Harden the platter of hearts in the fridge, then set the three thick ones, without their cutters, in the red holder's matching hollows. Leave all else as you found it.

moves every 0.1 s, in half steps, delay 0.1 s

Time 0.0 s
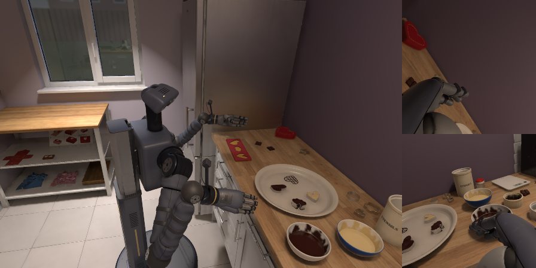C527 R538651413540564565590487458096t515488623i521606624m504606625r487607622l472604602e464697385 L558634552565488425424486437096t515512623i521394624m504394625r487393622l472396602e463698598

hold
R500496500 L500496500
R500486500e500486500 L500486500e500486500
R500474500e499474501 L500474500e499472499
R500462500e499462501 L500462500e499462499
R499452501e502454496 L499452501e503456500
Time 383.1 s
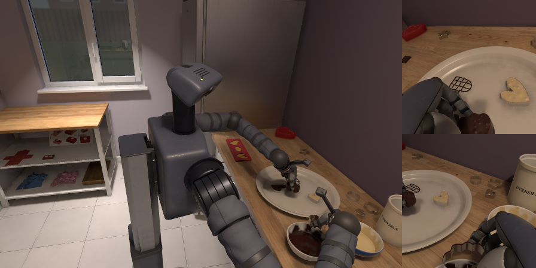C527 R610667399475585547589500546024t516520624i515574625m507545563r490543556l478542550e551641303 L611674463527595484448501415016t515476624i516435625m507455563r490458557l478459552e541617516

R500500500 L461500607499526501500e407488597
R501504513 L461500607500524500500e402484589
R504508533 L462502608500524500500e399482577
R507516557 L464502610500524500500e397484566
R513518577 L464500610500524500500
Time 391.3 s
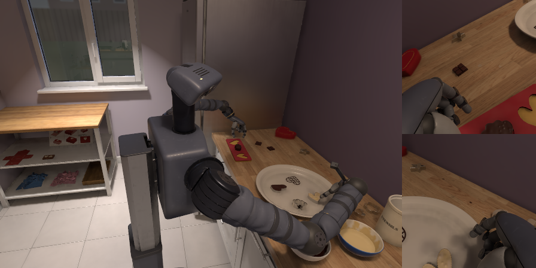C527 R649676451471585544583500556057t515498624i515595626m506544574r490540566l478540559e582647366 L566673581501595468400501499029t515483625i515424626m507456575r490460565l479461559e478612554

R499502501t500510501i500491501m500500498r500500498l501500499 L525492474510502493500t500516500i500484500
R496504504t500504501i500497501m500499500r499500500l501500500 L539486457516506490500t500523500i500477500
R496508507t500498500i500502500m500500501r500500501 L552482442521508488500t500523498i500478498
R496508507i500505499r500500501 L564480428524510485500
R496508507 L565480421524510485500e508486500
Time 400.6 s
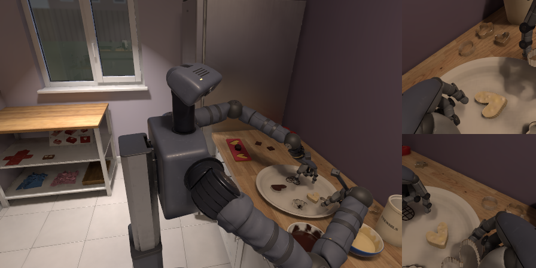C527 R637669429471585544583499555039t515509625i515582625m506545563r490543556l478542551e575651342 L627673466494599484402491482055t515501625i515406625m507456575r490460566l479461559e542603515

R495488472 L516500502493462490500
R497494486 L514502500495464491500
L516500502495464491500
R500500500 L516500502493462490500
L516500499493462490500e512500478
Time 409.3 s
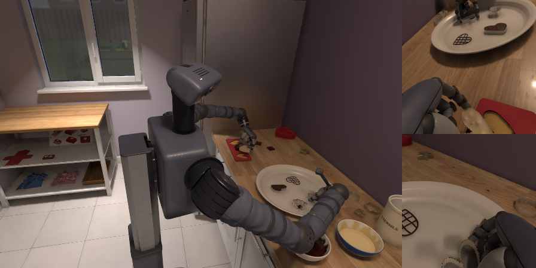C527 R642691460471585544583500556044t515506625i515585625m506545563r490543556l478542551e577654371 L572683554480595476421500562039t515492624i515420625m507455563r490457556l478458551e495619550

Rt500492500i500509500m500499506r500498503 L489522480
Rt500495500i500506500r500497504l500498505 L497520494
Rm500500506r500499506l500499504 L501514499
R500496500t500501500m500500506r500500504 L500512500
R499484499r500500502l501500502 L500508500
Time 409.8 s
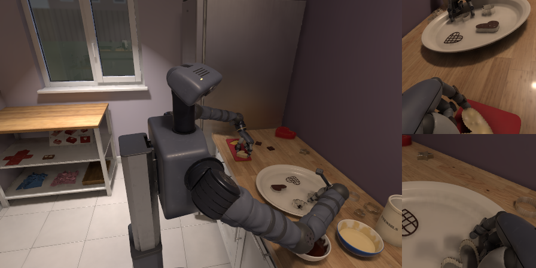C527 R642691460471585544583500556055t515499625i515593625m506544569r490540561l478539555e577654371 L570688550481595475421500562039t515492624i515420625m507455563r490457556l478458551e493621551

R499468499m500500503r500500502 L500508500
R497458500500496500500l500500502 Lt499488500
R494454503500492500500r500500502l500500502
R481462510500482500500r500500502
R468474519500470500500
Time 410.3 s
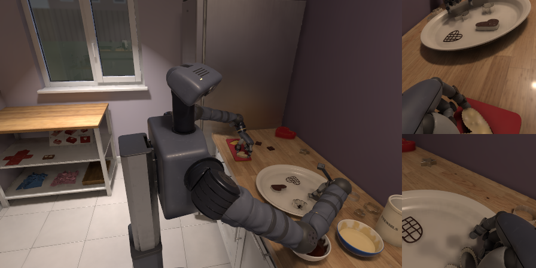C527 R641682460469585543581500559053t515500625i515593625m506544574r490541565l478539558e579651371 L570689550481595475421500562040t515492625i515420625m507455563r490457556l478458551e493621550

R461480523500464500500l501500501
R460482525500462500500
R457486525500462500500
R457490525500460500500
R458496523499460501500
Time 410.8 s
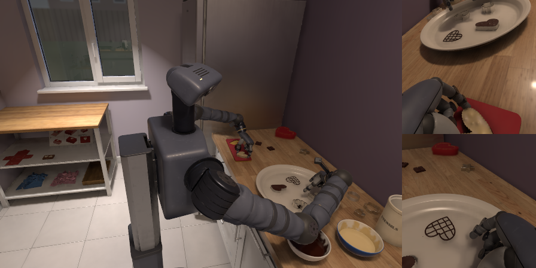C527 R631677465458585532560499580053t515500625i515593625m506544574r490541566l479539559e581647376 L570689550480595476421500562040t515492625i515420625m507455563r490457556l478458551e493621550

R458498523499462501500
R457500525500462500500
R457498525500462500500
R460498525500464500500
R464498520500468500500
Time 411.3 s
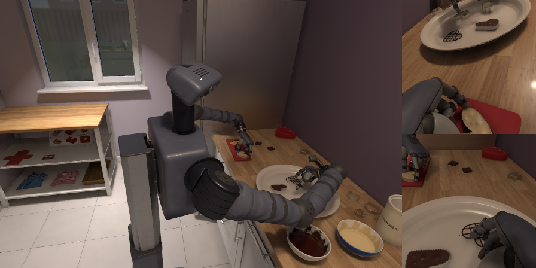C527 R619677471449585514527500596053t515500625i515593625m506544574r490541566l479539559e581642387 L570689550480595476421500562039t515492625i515420625m507455563r490457556l478458551e493621550

R473498515500476500500
R481500510500484500500
R491500505500492500500
hold
hold
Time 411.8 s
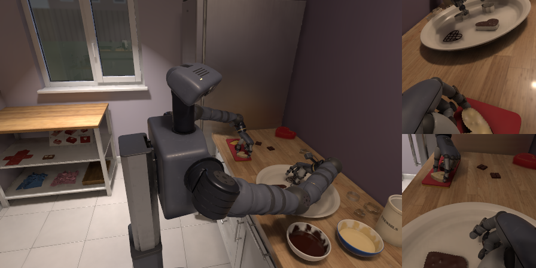C527 R613676474448585504508500600053t515500625i515593625m506544574r490541566l479539559e581638395 L570689550480595476421500562039t515492625i515420625m507455563r490457556l478458551e493621550

Lt499491499i501509499
Lt500497500i500503500
Lt500501500i500499500
Lt500502500i500498500
Lt500503500i500497500
Lt500505500i500496500
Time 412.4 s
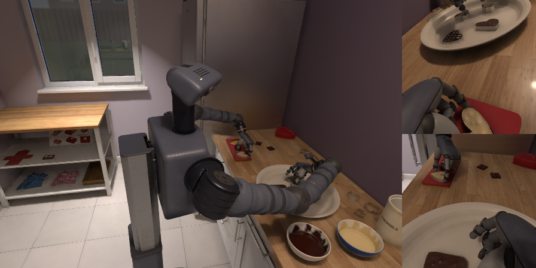C527 R613676474448585504508500600053t515500625i515593625m506544574r490541566l479539559e581638395 L570689550481595475421500562042t515493625i515418625m507455563r490457556l478458551e493621550

Lt500509500i500490500m500501505r500500503l500501503
Lt499509500i500489500m500502507r500501504
Lt499507499i500491499m500502508r500502507l501502506
Lt499500500i500497500m500500507r500502508l501502507
Lt500496500i500504500r500501506
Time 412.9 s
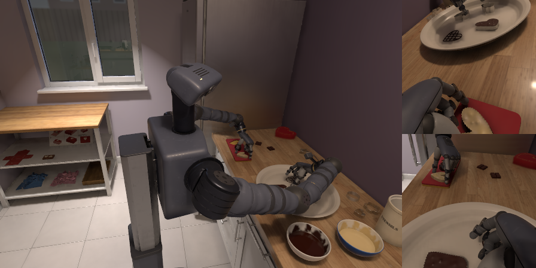C527 R613676474448585504508500600053t515500625i515593625m506544574r490541566l479539559e581638395 L570689550481595475421500562056t515503625i515406625m507457570r490458560l478460554e493621550

Lt500491501i500510501m500499500r500500501l500500501
L499500499t500487501i500514501m500500497r500500497l501500497
Lt500487501i500512501l501500497
Lt500491500i500505500m500500497r500500497l501500497
Lt500496499i500503499m500500497r499500497l500500498
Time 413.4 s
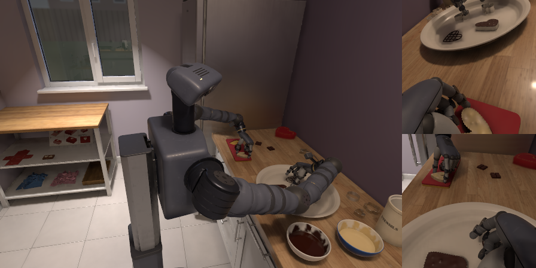C527 R613676474448585504508500600053t515500625i515593625m506544574r490541566l479539559e581638395 L570689550481595475421500562041t515493625i515417626m507457571r491460563l479461557e493621550

Lt500499499i500501499m500500497l500500498
Lt499498500m500500497r500499498l500499499
Lt499497500i500503500m500499499
Li500502500r500499500l500499500
Lt500499500i500501500m500500501r500500501l500501500
Lt500501500i500499500r499501501
Lt500503500i500497500
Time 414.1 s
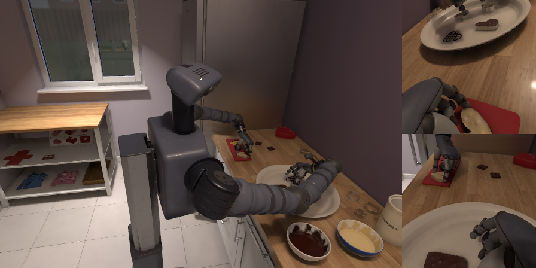C527 R613676474448585504508500600053t515500625i515593625m506544574r490541566l479539559e581638395 L570689550481595475421500562041t516492625i515418625m507456567r490459560l479461554e493621550

Lt500504500i500496500
hold
Lt500503500
hold
Li500499500
Lt499502500
hold
Li500499500
Lt499501499
L500498500i500499500
L501484501t499500500m500500507r500500505l500500505
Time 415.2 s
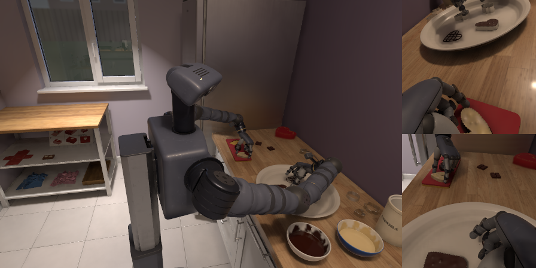C527 R613676474448585504508500600053t515500625i515593625m506544574r490541566l479539559e581638395 L570689550481595475421500562048t516497625i515414625m507456568r490460561l478461554e493621550

L504466504t500497500i500498500m500500506l500499504
L512446516m500500505e508474500
L521436524i500499500l501500502
L522444526
L517462520
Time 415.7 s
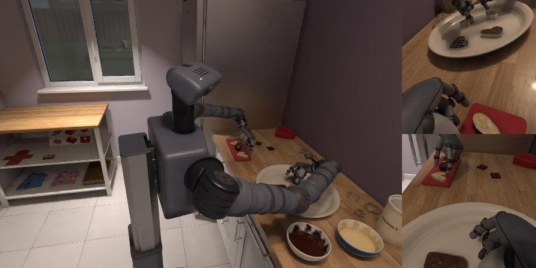C527 R613676474448585504508500600053t515500625i515593625m506544574r490541566l479539559e581637395 L572679553481595475421500562046t516495624i515412626m507457574r490460565l478461559e495617551

L510480510
hold
R497498500
hold
hold
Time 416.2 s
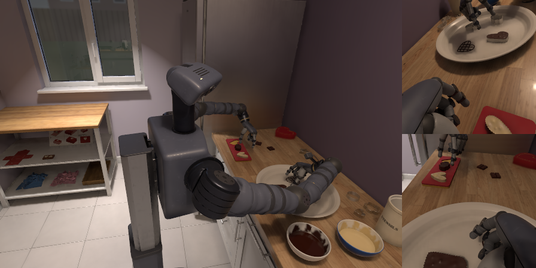C527 R613676474448585504508500600053t515500625i515593625m506544574r490541566l479539559e581638395 L574674556481595475421500562046t516495624i515412626m507457574r490460566l479461560e498616550

R499502499t500503500i500496500 L503498492503496497500t500504500i500496500
R497504500t500504500 L509494483506490492500t500513501i500488500
R494504500i500496500 L513488471510486487500t499517499i500484498
R492504500t500504500i500496500 L516484459513482485500i500488498
R492508500t500504500 L521482450515478480500
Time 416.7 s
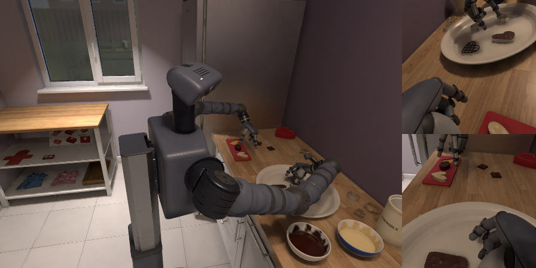C527 R612677475447585504508500600048t515504625i515589625m506544574r490541566l479539559e580639394 L577672551488597479417502556067t515509624i515398625m507457574r490460566l479461560e489614552

R492510500 L524482444515474478500t500502499
R489510500t501508500i501492500r500500499l500500499 L523484437513472479500e456476509
R486510500t500501500i500499500r500499500l500499500e502512487 L520484428513472482500e466476505
R486512500t501508500i501491500m500500499r500500499l500500499 L516484418509470483500
R486512500500498500500t500497500i500504500m500500501r500500501l500500501 L512484411505470487500
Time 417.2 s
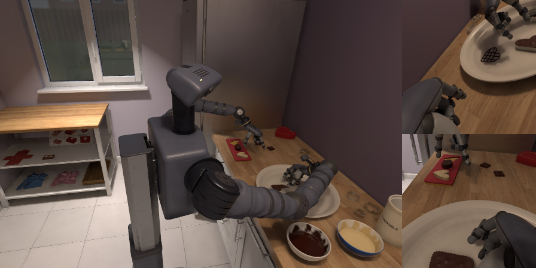C527 R609679475447585504508500600038t515510625i515582626m506544574r490540566l479539559e580642393 L583669538508599491408510537071t515512623i515395624m507457574r490460566l479461560e480610554

R484514501 L508488407500470492500
R484512501m500500501 L505490407497470494500
R484514501 L502492404496470496500
R483516500 L501492400494468500500
R483516500 L498492394493466504500
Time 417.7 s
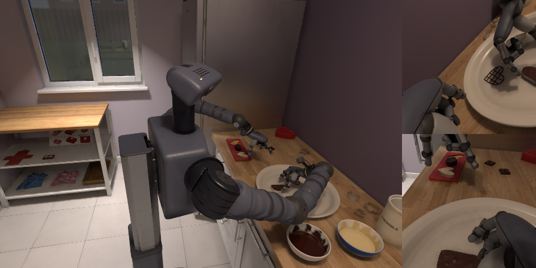C527 R605683475447585504507500600042t515508625i515586626m506544575r490540567l479539560e578646390 L585665510517598496402517508071t515512623i515395624m507457574r490460566l479461560e485610554

R487514501 L492492394493464507500
R492514500 L488494395493466510500
R493514501 L482498401493468515500
R494512500 L475500408494470523500e601500455
R494510500 L469502416497472525500e597492451
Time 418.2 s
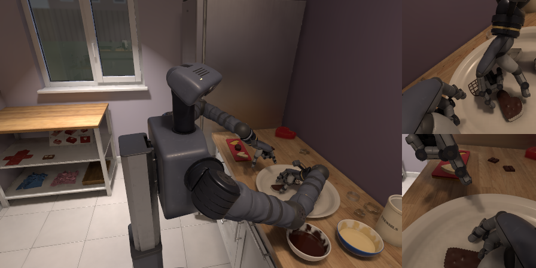C527 R602687475447585504507500600042t515507625i515586626m506544575r490540567l479539560e577649389 L582664485511599494402510480071t515512623i515395624m507457574r490460566l479461560e503613548

R499510499 L466504422498474527500
R499510499 L465504426499476528500
R499508501 L474510436499478528500
R499508501 L494520456498482524500
R500508500 L510526479498488516500
